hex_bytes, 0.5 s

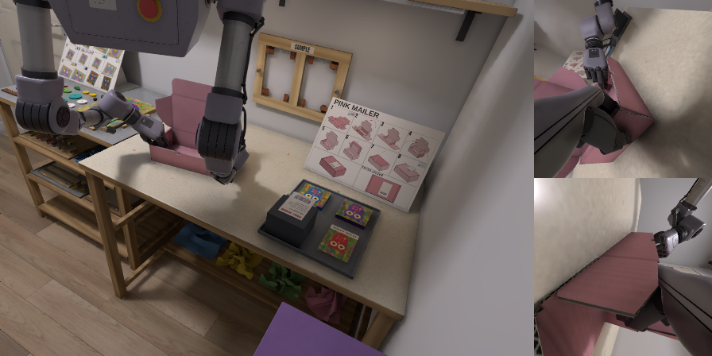R -115 640 1050, 15 52 84, -98 -3 19, 0, tips 11 39 123, 21 50 126, 5 51 125, -12 43 56, -28 40 51. L -342 642 1066, 15 92 37, -97 5 25, 4, tips 14 -36 124, 21 -54 122, 5 -55 120, -12 -44 55, -28 -40 51. Base. Camera 676, 7 56 82, 99 -12 0

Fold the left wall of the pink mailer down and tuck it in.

7E98027EA800800800FFF79F65C8D781991D88680089B84B8008008008008008008027F77C36ED80084BFFF800800800800800800800800800800800800800800800800800800
